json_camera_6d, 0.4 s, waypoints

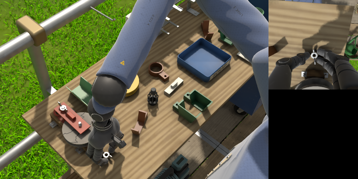R -93 215 1159, 0 62 78, -70 56 -45, 21, tips 0 -22 176, 15 21 178, -15 21 178. Camera 1066, 0 -62 -79
{"arm": {"position": [-0.093, 0.215, 1.159], "rotation": [0.715, 0.549, -0.433, -0.699, 0.558, -0.448], "gripper": 0.021, "thumb": [0.000, -0.022, 0.176], "index": [0.015, 0.021, 0.178], "middle": [-0.015, 0.021, 0.178]}}

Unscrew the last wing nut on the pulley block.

{"arm": {"position": [-0.093, 0.205, 1.147], "rotation": [0.715, 0.547, -0.436, -0.699, 0.558, -0.447], "gripper": 0.025, "thumb": [0.000, -0.025, 0.176], "index": [0.015, 0.024, 0.178], "middle": [-0.015, 0.024, 0.178]}}
